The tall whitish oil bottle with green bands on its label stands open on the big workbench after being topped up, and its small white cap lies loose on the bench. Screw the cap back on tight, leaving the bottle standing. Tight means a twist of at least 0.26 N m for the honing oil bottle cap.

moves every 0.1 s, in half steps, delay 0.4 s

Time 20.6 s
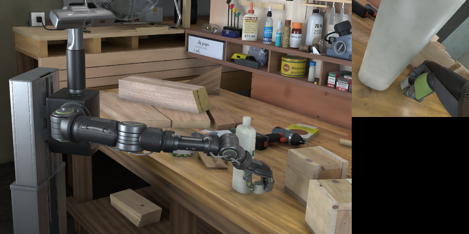C517 R572679628510598516595485528028t516528613i525574614m506571615r489569611l472570599e467634618

R498484502e498488496
R498466502e498472496
R498452502e498456498
R498440504e500448500
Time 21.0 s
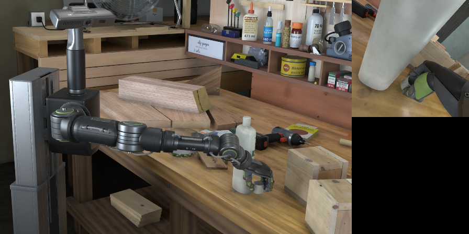C517 R572679628510598516595485528028t516528613i525574614m506571615r489569611l472570599e467634617

R498440504t504518495m500493498e500446500
R498444504e500448500
R498450502e500450498
R498448502e500450500
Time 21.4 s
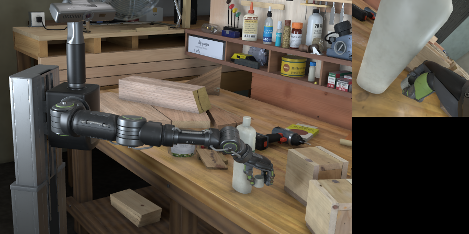C517 R572670628511598516595485528028t516528613i525574614m506571615r489569611l472570599e467626617

R498450502e500452500
R498458502e500456500
R498474502e500470500
Re500486500
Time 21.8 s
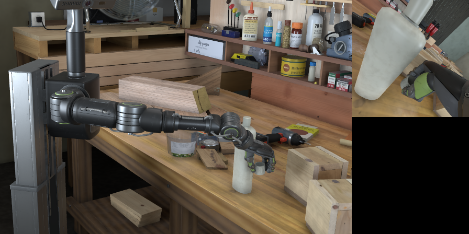C517 R572661628511598516595485528028t518528614i525574614m507571615r489569611l472570599e467618617

hold
hold
Rt501518494
hold
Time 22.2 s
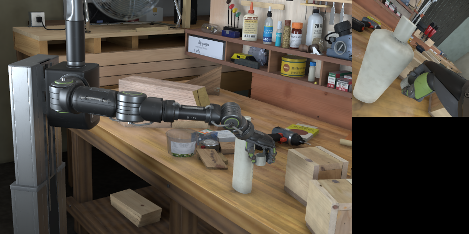C517 R572654628511598516595485528028t518528614i525574614m507571615r489569611l472570599e467609617

R498494502
R494472498
R490444492500500498500
R482412487490498494500
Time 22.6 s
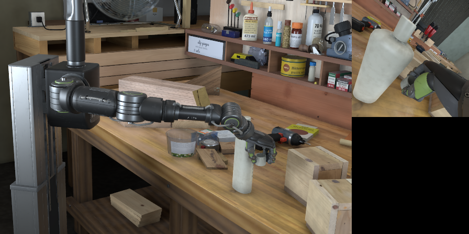C517 R572654628511598516595485528028t517529613i525574614m507571615r489569611l472570599e467609617

R472394487480496491500
R462384491472494489500t502519494i500494500
R456384498470494489500t503521492i499493499m499492497
R446394514472494489500t503524491i499492499
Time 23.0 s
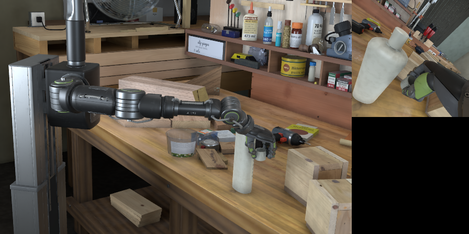C517 R571647626511598515595485528028t517529613i525574614m507571615r489569611l472570599e466607615

R437406534472496489500t503525490i499492499m500491497e445442470
R428430563472494489500t503523491e445448476
R425452587470494489500i500491499e454452488
R428480603470494489500e466454499
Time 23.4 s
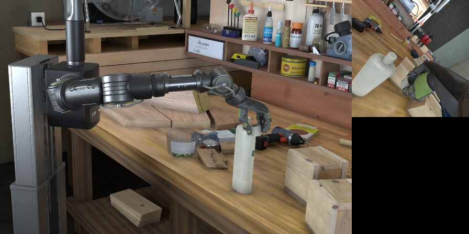C517 R564625624519598497592483535027t517529613i525573614m506571614r489569611l472570599e458593607

R432500609470494489500e478458511
R438530604472494491500e493466520
R444554598472494491500e505474528
R455580582472494489500e521484533
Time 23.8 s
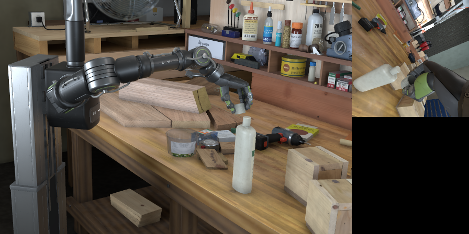C517 R549612639529593476589483542027t517530613i525574614m507572614r489569611l472570599e446580602

R466596565472494489500e533494537
R478612551472494489500e546508540
R487618536472494489500e556520546
R493620528472494489500e560532550
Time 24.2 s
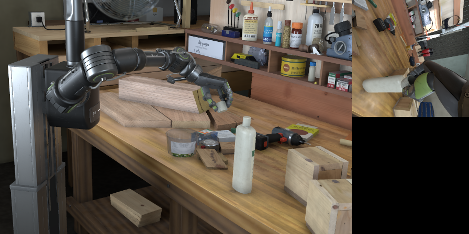C517 R539619655535585461587486548027t517530613i525574614m507572614r489569611l472570599e445575605

R495620524472494489500e562542556
R495622520472494487500t502520493i499492500e562554562
R497620518472494487500t502515495i499495500m500492498e560564566
R495614516472494487500t502518494i499493500m499491498
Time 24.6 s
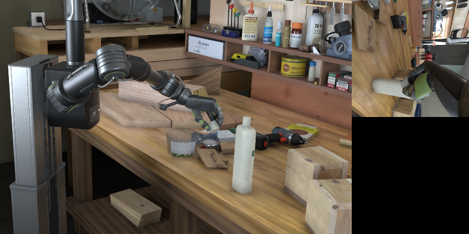C517 R535641664543573447584489554027t517530613i525574614m507572614r489569611l472570599e453576613

R494602512472494489500t503522492i499492499e541558583
R494588508470494489500t503524491i499491499e529546591
R498568506472494489500m500491497e517534587
R498546504482496493500t503525490i499490499m500489497r500498500l500498500e510532558
